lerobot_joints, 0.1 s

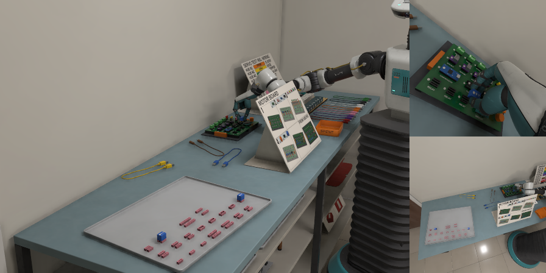R joints 5 66 105 29 -88 77, 433 -581 78, 1 -2 -100, 44 -90 2, 12, tips 15 34 125, 24 60 126, 6 61 125, -10 42 56, -22 42 51. Torso joints 280. Base. Camera 1878 1127 722, -55 -77 -31, -81 58 0
{"j1.pos": 5.1, "j2.pos": 66.2, "j3.pos": 105.4, "j4.pos": 29.4, "j5.pos": -87.7, "j6.pos": 76.8, "grip.pos": 12, "thumb_x.pos": 14.9, "thumb_y.pos": 33.9, "thumb_z.pos": 124.6, "index_x.pos": 23.6, "index_y.pos": 60.2, "index_z.pos": 125.6, "middle_x.pos": 6.2, "middle_y.pos": 60.8, "middle_z.pos": 125.2, "ring_x.pos": -10.1, "ring_y.pos": 42.0, "ring_z.pos": 56.1, "little_x.pos": -21.8, "little_y.pos": 41.7, "little_z.pos": 51.0, "t1.pos": 280.3, "forward.pos": 0.0, "left.pos": 0.0, "turn_left.pos": 0.0}

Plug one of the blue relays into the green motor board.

{"j1.pos": 4.6, "j2.pos": 65.5, "j3.pos": 105.6, "j4.pos": 28.6, "j5.pos": -87.6, "j6.pos": 77.1, "grip.pos": 0, "thumb_x.pos": 16.0, "thumb_y.pos": 44.0, "thumb_z.pos": 121.5, "index_x.pos": 22.8, "index_y.pos": 54.8, "index_z.pos": 123.9, "middle_x.pos": 6.0, "middle_y.pos": 56.7, "middle_z.pos": 123.5, "ring_x.pos": -10.2, "ring_y.pos": 42.2, "ring_z.pos": 55.9, "little_x.pos": -21.4, "little_y.pos": 41.3, "little_z.pos": 51.5, "t1.pos": 280.3, "forward.pos": 0.0, "left.pos": -0.1, "turn_left.pos": 0.0}
